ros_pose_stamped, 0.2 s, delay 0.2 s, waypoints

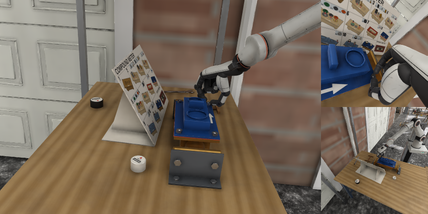R 498 -618 111, 4 -6 -100, 57 -81 8, 4, tips 22 50 155, 25 87 157, 9 63 90, -15 61 79, -31 59 72. Base. Camera 827 330 516, -14 -91 -40, -99 12 6
pose: {position: {x: 0.4979, y: -0.6179, z: 0.1106}, orientation: {x: 0.952, y: 0.302, z: 0.010, w: 0.037}}
gripper: {position: 0.0039}
thumb: {thumb_x: 0.0222, thumb_y: 0.0501, thumb_z: 0.1549}
index: {index_x: 0.0251, index_y: 0.0871, index_z: 0.1574}
middle: {middle_x: 0.0094, middle_y: 0.0635, middle_z: 0.0895}
ring: {ring_x: -0.0148, ring_y: 0.0614, ring_z: 0.0791}
little: {little_x: -0.0315, little_y: 0.0594, little_z: 0.0719}
base: {forward: 0.0000, left: 0.0000, turn_left: 0.000}

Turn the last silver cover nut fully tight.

pose: {position: {x: 0.4925, y: -0.6205, z: 0.1220}, orientation: {x: 0.953, y: 0.302, z: 0.007, w: 0.024}}
gripper: {position: 0.0128}
thumb: {thumb_x: 0.0233, thumb_y: 0.0426, thumb_z: 0.1549}
index: {index_x: 0.0242, index_y: 0.0916, index_z: 0.1564}
middle: {middle_x: 0.0089, middle_y: 0.0616, middle_z: 0.1027}
ring: {ring_x: -0.0147, ring_y: 0.0582, ring_z: 0.0895}
little: {little_x: -0.0308, little_y: 0.0563, little_z: 0.0806}
base: {forward: 0.0005, left: -0.0002, turn_left: 0.000}
